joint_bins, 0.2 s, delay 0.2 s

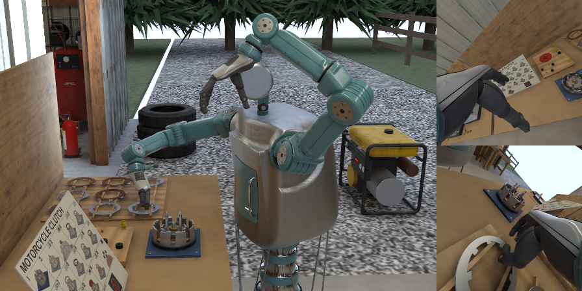R joints 69 54 -69 101 109 -59 -55, 461 -165 33, 0 15 -99, 3 99 15, 13, tips 17 27 106, 17 67 108, 6 44 74. L joints 22 130 42 101 -52 93 -145, 325 306 496, 0 0 -100, -100 0 0, 96, tips 15 12 123, 21 -106 124, 4 -106 125. Torso joints 273. Base. Camera 777 1563 776, -31 -91 -28, -95 33 0

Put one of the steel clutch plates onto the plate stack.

126 127 128 127 127 129 126 37 128 128 128 128 128 128 128 128 128 128 128 128 128 128 128 128 255 128 128 128 128 128 128 128 128 128 128 128 128 128
